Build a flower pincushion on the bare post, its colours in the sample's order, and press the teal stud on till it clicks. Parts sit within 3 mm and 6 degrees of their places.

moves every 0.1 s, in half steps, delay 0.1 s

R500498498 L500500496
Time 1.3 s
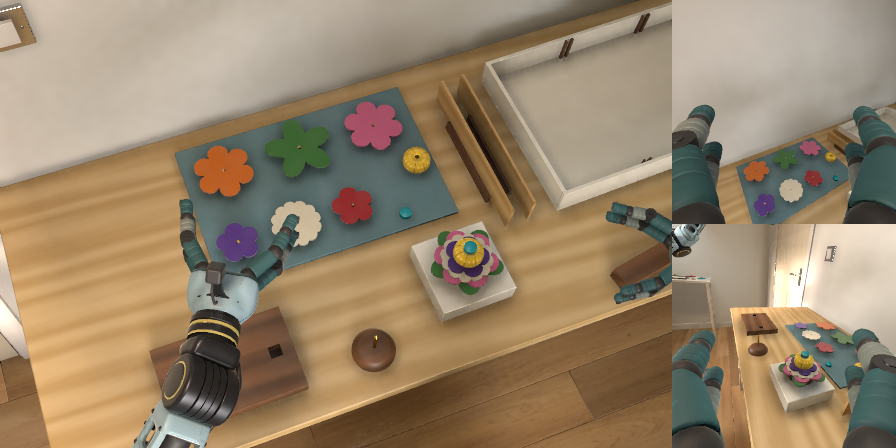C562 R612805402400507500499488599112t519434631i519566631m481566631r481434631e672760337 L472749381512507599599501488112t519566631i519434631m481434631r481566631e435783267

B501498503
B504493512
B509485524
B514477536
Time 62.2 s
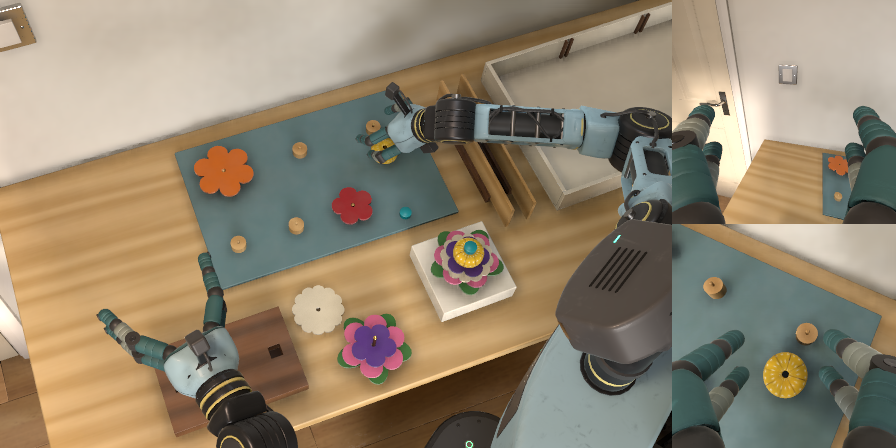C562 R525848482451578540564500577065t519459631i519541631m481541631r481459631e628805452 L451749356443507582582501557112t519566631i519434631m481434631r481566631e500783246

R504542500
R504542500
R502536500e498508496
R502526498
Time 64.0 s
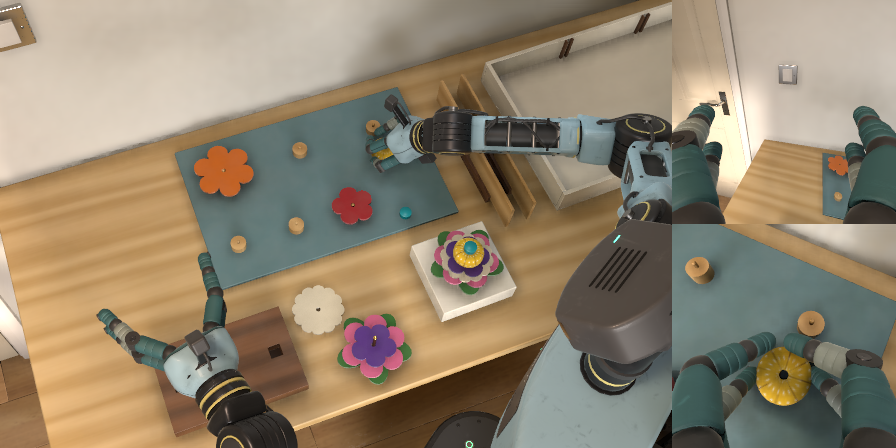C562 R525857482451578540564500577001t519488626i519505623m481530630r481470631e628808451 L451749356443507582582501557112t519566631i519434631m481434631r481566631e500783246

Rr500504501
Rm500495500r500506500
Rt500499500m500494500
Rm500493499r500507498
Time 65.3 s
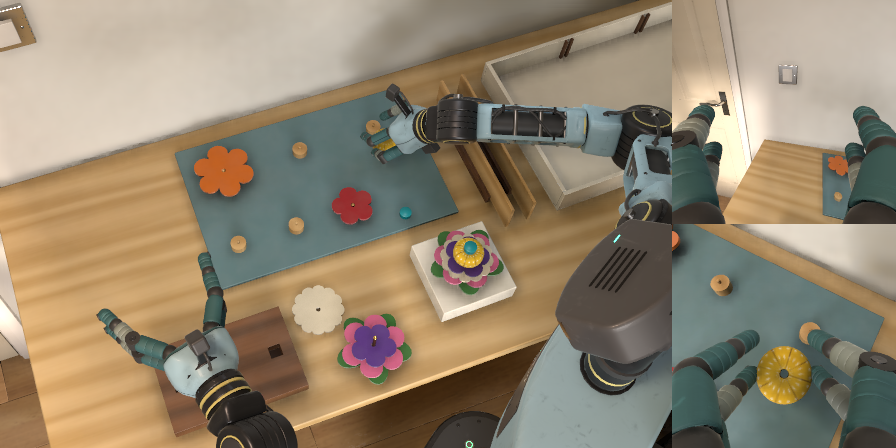C562 R524845480449577538560500580039t519472631i519527631m481531632r481469632e629804452 L451749356443507582582501557112t519566631i519434631m481434631r481566631e500783246

R494424386500460500500r500513497
R494450366500454500500m500487497e508480506
R494474358500450500500m500486497r500514497
R494488354498448500500
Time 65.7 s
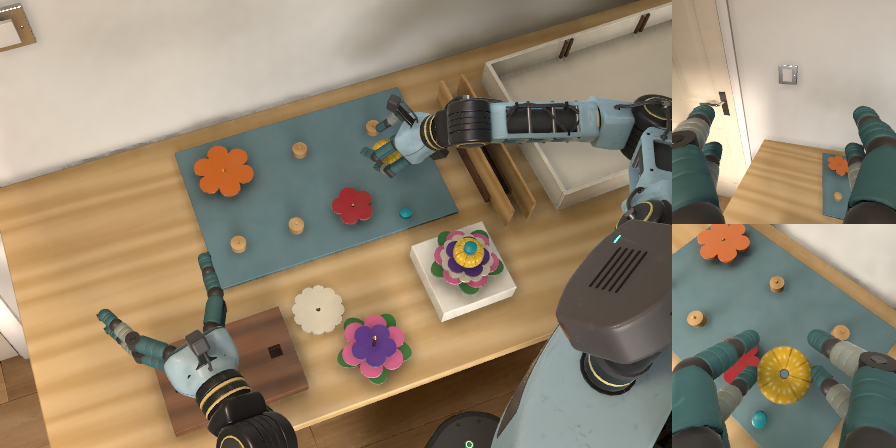C562 R523834462442577527542499591039t519472631i519528631m481531631r481469631e631799454 L451749356443507582582501557112t519566631i519434631m481434631r481566631e500783246

R494494356498446500500m500485497r500515497
R494498356498446500500
R494500356498444500500m500484496r500516496
R494500356498446500500
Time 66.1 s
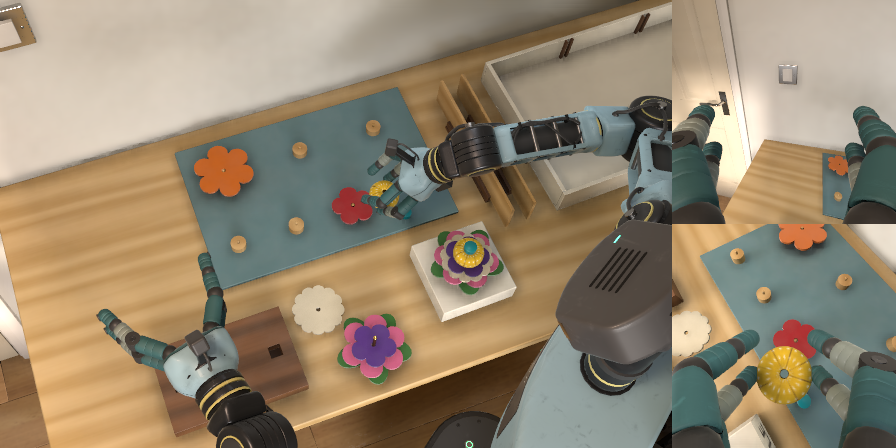C562 R522833440437577510515499599039t519472631i519528631m481531631r481469631e630800454 L451749356443507582582501557112t519566631i519434631m481434631r481566631e500783246

R496500354498446500500m500483496
R496500352500446500500r500517496
R496498350500446500500m500482496
R494498348500448500500r500518496e428542484
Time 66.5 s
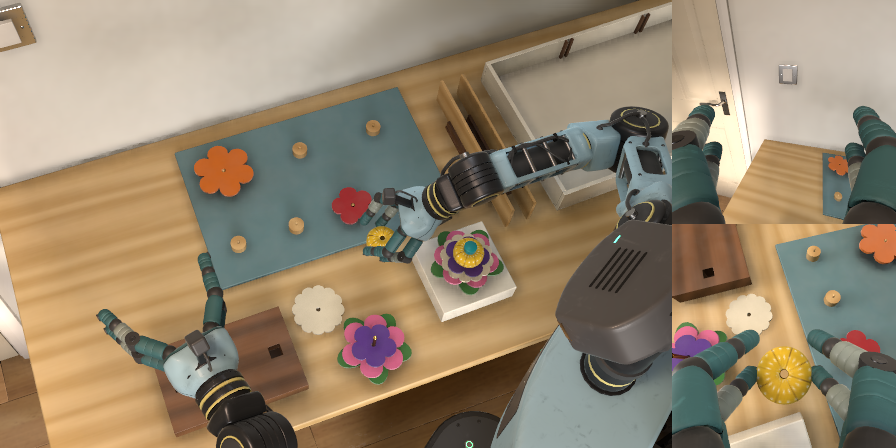C562 R521833417437578491486499599039t519472631i519528631m481531631r481469631e625806452 L451749356443507582582501557112t519566631i519434631m481434631r481566631e499783246

R494500350498454500500r500518495
R496504358498460500500m500481495r500519495
R498510374498468500500m500480495
R498520394498476500500r500520495
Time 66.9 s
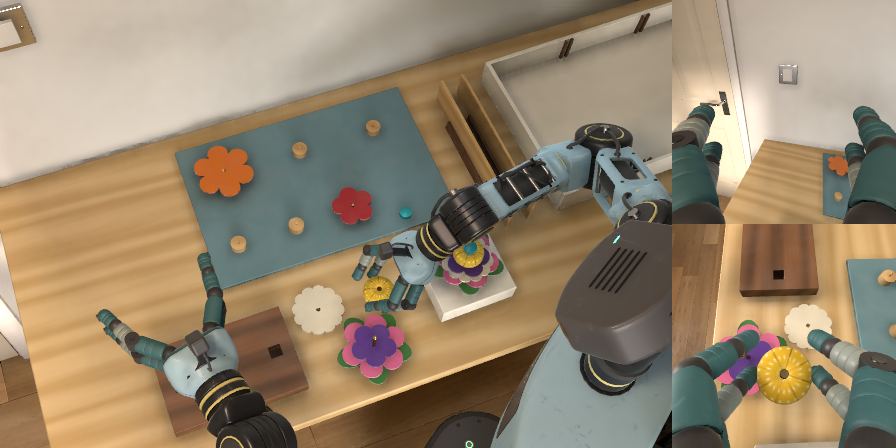C562 R520833394442578477462500593039t519472631i519528631m481531631r481470631e613813449 L450749356443507582582501557112t519566631i519434631m481434631r481566631e499783246

R500528422m500479495
R500532450
R502528474r500521494
Rm500478494
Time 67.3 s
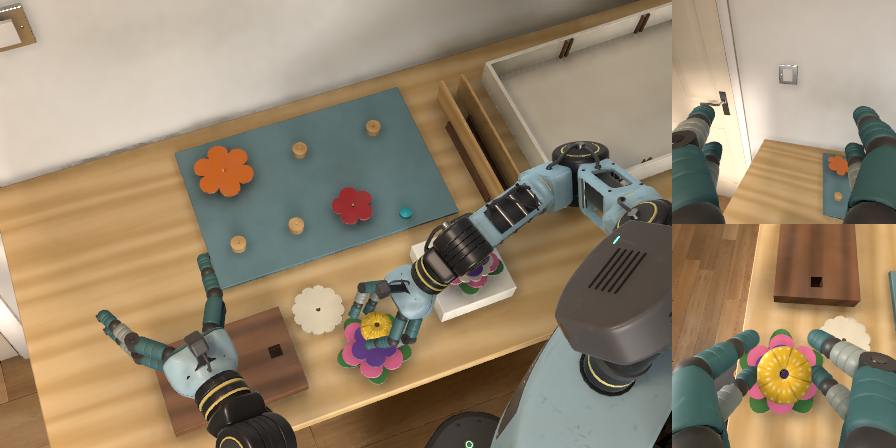C562 R519838381444578472455500589039t519472631i519528631m481531631r481470631e606818444 L450749355443507582582501557112t519566631i519434631m481434631r481566631e500783246

Rr500522494
Rm500477494
hold
Rm500476494r500523494
Rm500476493
Rm500475493r500524493
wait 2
R502500502m500474492r500525493
hold
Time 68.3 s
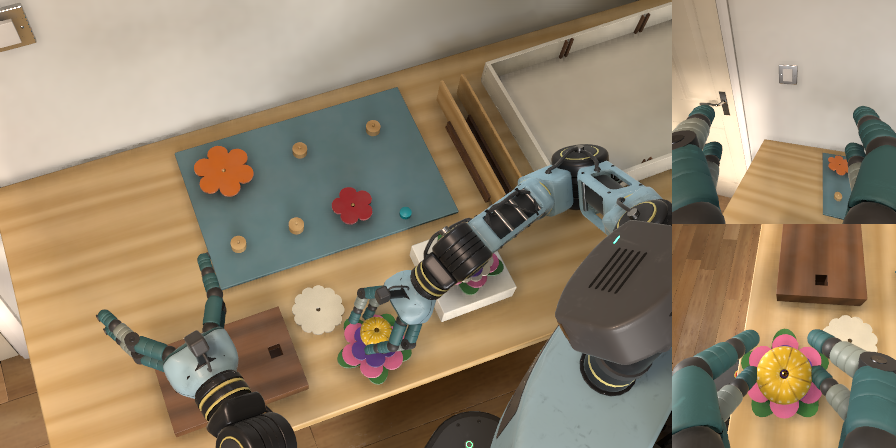C562 R519839381444578471455500589039t519472631i519528631m481530631r481470631e606819443 L450749355443507582582501557112t519566631i519434631m481434631r481566631e500783246

Rm500473492r500526493
hold
R504498500r500526492
Rm500472492r500527492
Rm500472491
R502502500r500528492
R502506500m500471491r500528491
R502510500r500529491
R504514500
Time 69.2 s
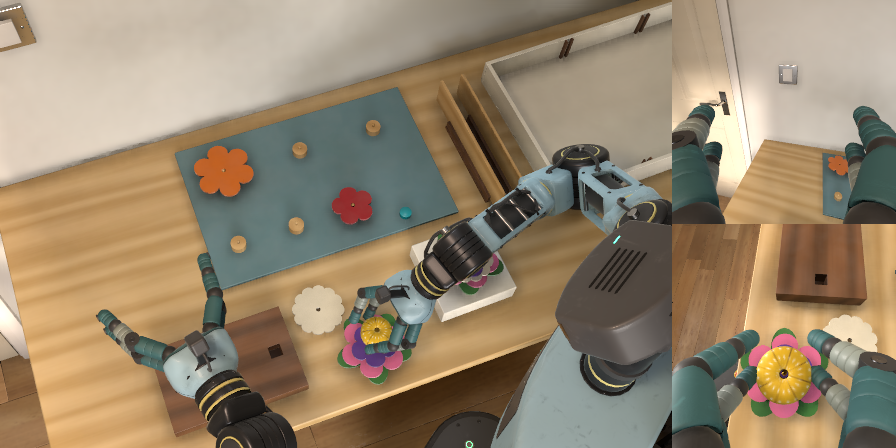C562 R519840381444578471455500589039t519472631i519528631m481530631r481470631e606819443 L450749355443507582582501557112t519566631i519434631m481434631r481566631e500783246

R504518500m500470490
R504520500r500530491
R502526500r500530490
R502532500m500469490
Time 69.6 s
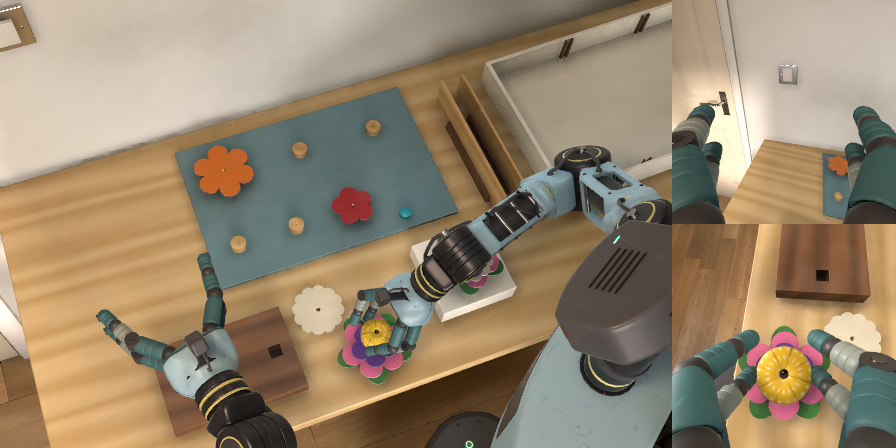C562 R519842381444578471455500589039t519472631i519528631m481530631r481470631e607820443 L450749355443507582582501557112t519566631i519434631m481434631r481566631e500783246

R502534500r500531490
R502532500m500468489
Rr500532489
hold
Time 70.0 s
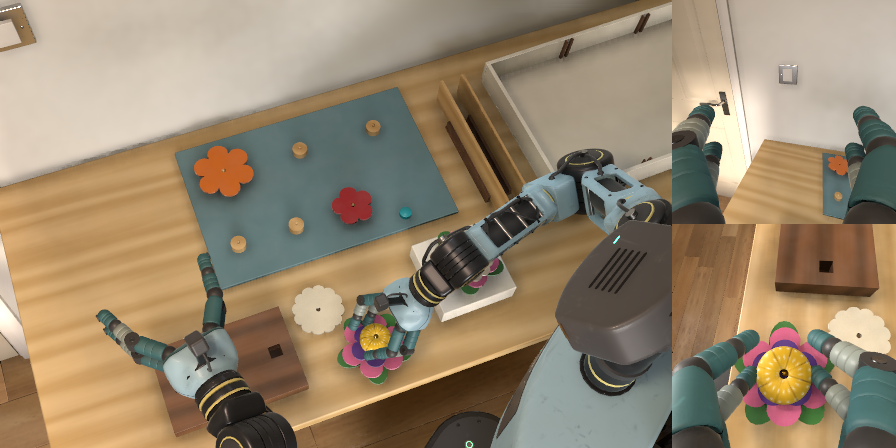C562 R519847381444578471455500589039t519472631i519528631m481530631r481470631e609821442 L450749355443507582582501557112t519566631i519434631m481434631r481566631e500783246

R504504500
Rm500467489r500533489
Rm500467488
Rr500533488
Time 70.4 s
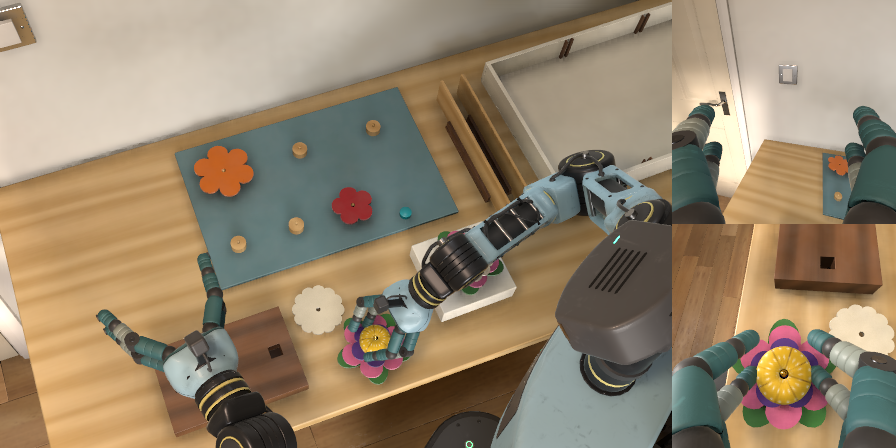C562 R519849381444578471455500589039t519472631i519528631m481530631r481470631e610822442 L450749355443507582582501557112t519566631i519434631m481434631r481566631e500783246

Rt500494499i500507500m500472490r500528490
Rt500483499i500518500m500483495r500517495
Rt500484500m500486496r500514496
Rm500488497r500512497
Ri500505500m500491498r500509498
